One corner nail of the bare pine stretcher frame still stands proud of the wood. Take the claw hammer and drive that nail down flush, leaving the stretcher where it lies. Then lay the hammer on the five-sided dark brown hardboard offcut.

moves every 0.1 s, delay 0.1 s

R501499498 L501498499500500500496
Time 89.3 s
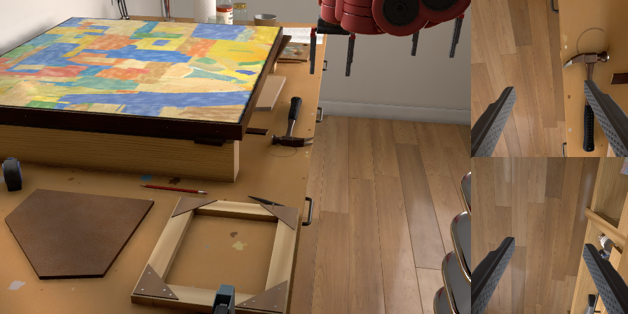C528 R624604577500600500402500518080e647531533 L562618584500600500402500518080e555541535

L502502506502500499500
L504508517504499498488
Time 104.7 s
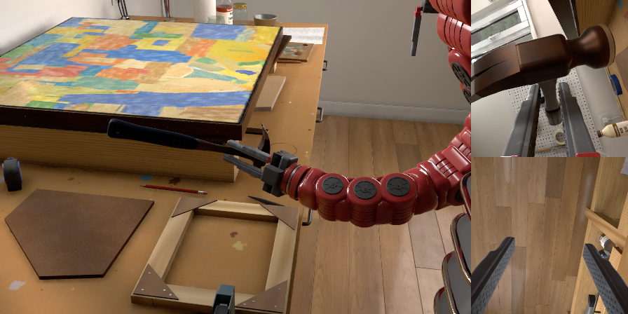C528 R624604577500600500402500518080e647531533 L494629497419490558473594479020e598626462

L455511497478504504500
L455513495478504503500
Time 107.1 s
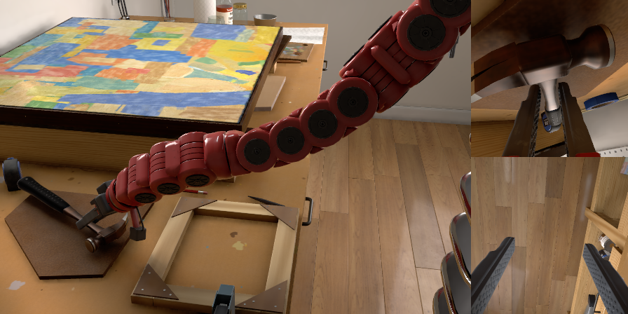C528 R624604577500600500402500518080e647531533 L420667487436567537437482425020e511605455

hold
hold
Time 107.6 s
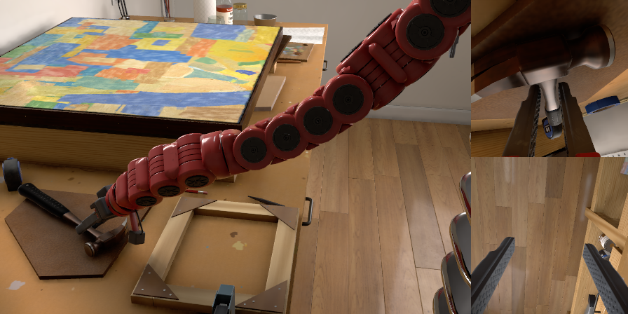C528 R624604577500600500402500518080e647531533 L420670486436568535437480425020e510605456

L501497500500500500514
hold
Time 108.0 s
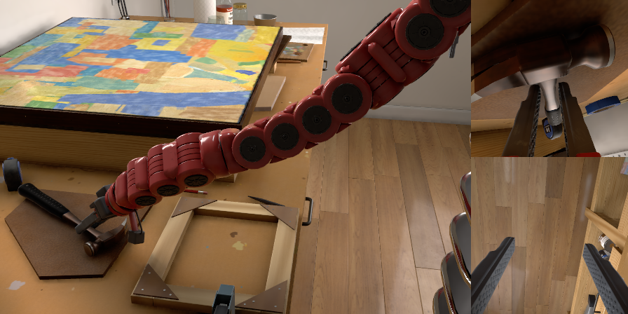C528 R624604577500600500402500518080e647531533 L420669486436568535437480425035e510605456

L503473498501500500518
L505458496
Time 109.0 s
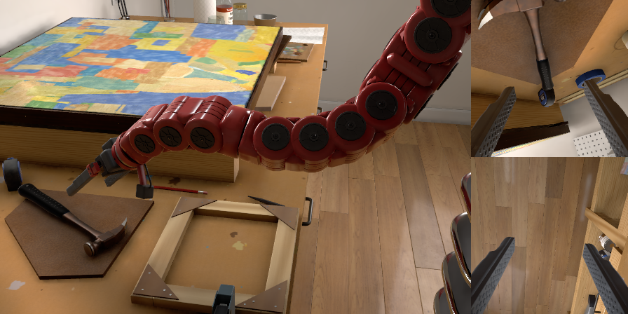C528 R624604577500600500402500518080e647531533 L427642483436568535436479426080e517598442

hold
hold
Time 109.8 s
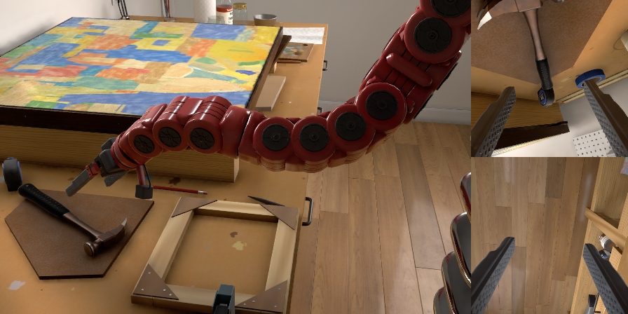C528 R624604577500600500402500518080e647531533 L426642482436568536436480426080e517597442

L501499499
hold
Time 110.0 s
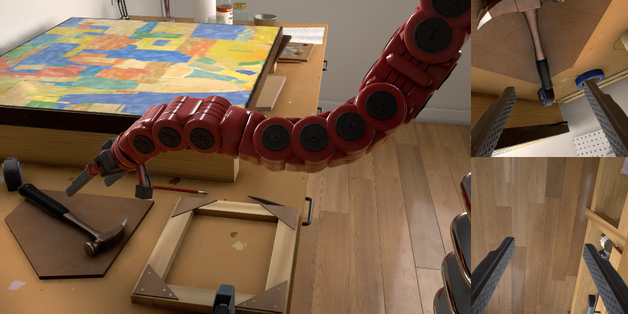C528 R624604577500600500402500518080e647531533 L426642482436568536436480426080e517597442

hold
hold
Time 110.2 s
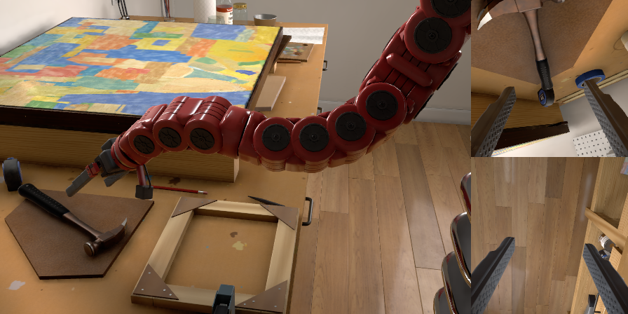C528 R624604577500600500402500518080e647531533 L426642482436568536436480426080e517598442

hold
hold
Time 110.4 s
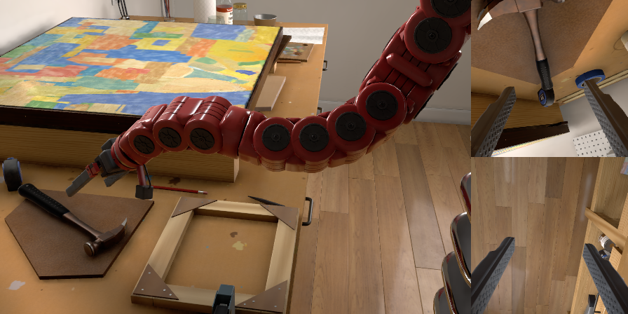C528 R624604577500600500402500518080e647531533 L426642482436568536436480426080e517598442

hold
hold
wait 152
done
